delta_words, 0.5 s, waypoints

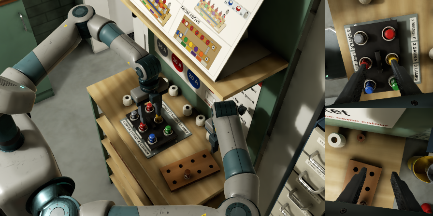R 196 1111 702, 7 100 5, 55 0 -84, 56. L -54 1112 885, 0 100 0, 84 0 54, 57. Base. Camera 1202, -1 77 64, 100 1 0

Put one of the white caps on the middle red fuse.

R right 0 tipaway 0 L right 56 up 7 away 31 tipaway 1 cw 34 tipright 1 B500500500
